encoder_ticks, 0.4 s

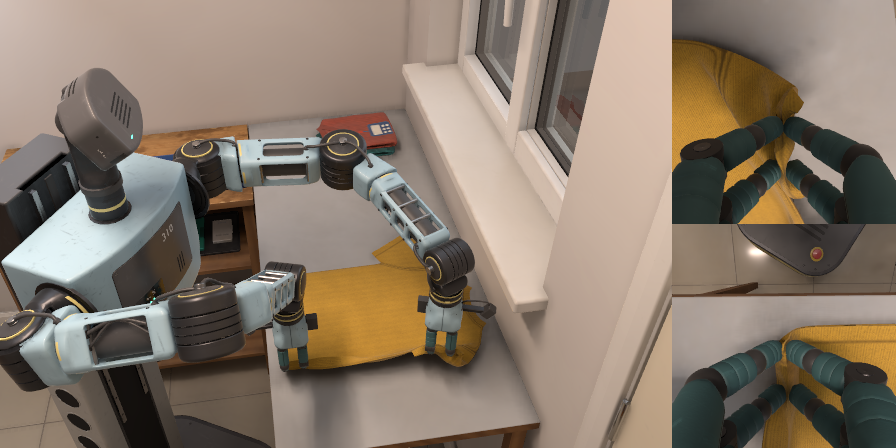R joints 109 -12 -120 99 -74 56 161, 310 96 41, 1 -2 -100, -50 87 -2, 0, tips 18 -7 132, 19 8 131, -19 11 131, -19 -5 132. L joints 91 32 -102 70 -85 79 -44, 579 199 86, 1 -1 -100, 16 -99 2, 0, tips 18 7 131, 19 -8 131, -19 -8 132, -19 8 132. Torso joints 649. Base. Camera 739 -652 1119, -30 70 -65, 93 37 -3
3288,1912,684,3172,1205,2687,3877,0,18,-7,132,19,8,131,-19,11,131,-19,-5,132,3088,2414,891,2840,1082,2948,1549,0,18,7,131,19,-8,131,-19,-8,132,-19,8,132,649,0,0,2048

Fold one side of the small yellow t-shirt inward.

3295,1875,701,3146,1221,2717,3888,0,18,20,114,19,-31,103,-19,-28,104,-19,31,103,3114,2522,898,2947,1086,2952,1666,0,18,-20,115,19,30,103,-19,31,103,-19,-29,104,649,0,0,2048
